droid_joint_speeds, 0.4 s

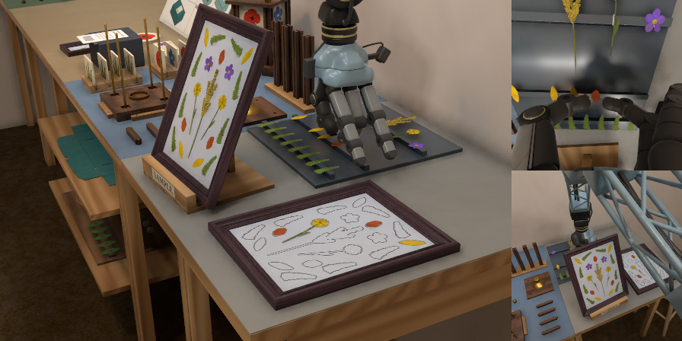R joints -17 57 -18 88 23 39 77, 800 73 34, -1 -1 -100, 5 -100 1, 18, tips 0 -22 158, 30 122 159, 0 19 160, -30 124 157. Torso joints 619. Camera 252 -1013 560, 30 85 -44, 93 -36 -4

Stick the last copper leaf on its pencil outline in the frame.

[-0.01, 0.04, 0.00, 0.00, 0.02, -0.06, 0.02, 0.88, 0.000, 0.000, 0.000, 0.000, 0.000, 0.000, 0.000, 0.000, 0.000, 0.000, 0.000, 0.000, 0.000]
